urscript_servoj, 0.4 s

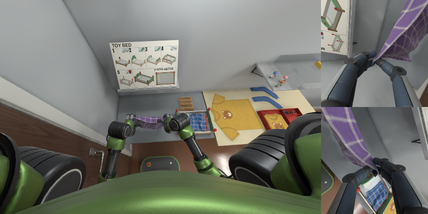R joints -26 -21 128 16 -93 41, 404 -58 319, 70 13 -71, 69 -38 61, 0, tips 0 -5 146, 12 4 147, -12 5 147. L joints -15 -29 139 2 -93 19, 405 158 367, 82 -3 -57, -57 -14 -81, 0, tips 0 4 146, 12 -4 147, -12 -5 146. Torso joints 836. Base. Camera 96 -3 1063, 47 -3 -88, -6 -100 0
servoj([-0.4598, -0.3597, 2.2328, 0.2708, -1.6265, 0.7178]) # right
rq_move(255) # right
set_thumb([0.000, -0.005, 0.146]) # right
set_index([0.012, 0.004, 0.147]) # right
set_middle([-0.012, 0.005, 0.147]) # right
servoj([-0.2540, -0.5041, 2.4189, 0.0432, -1.6246, 0.3402]) # left
rq_move(255) # left
set_thumb([0.000, 0.004, 0.146]) # left
set_index([0.012, -0.004, 0.147]) # left
set_middle([-0.012, -0.005, 0.146]) # left
set_torso([0.836])
set_base([0.000, 0.000, 0.0000])

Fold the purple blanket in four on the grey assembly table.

servoj([-0.6605, -0.4090, 2.3166, 0.0339, -1.6875, 0.7677]) # right
set_thumb([0.000, 0.012, 0.137]) # right
set_index([0.012, -0.009, 0.141]) # right
set_middle([-0.012, -0.010, 0.141]) # right
servoj([-0.1340, -0.6144, 2.4405, 0.0981, -1.5723, 0.0759]) # left
set_thumb([0.000, -0.013, 0.137]) # left
set_index([0.012, 0.011, 0.140]) # left
set_middle([-0.012, 0.008, 0.141]) # left
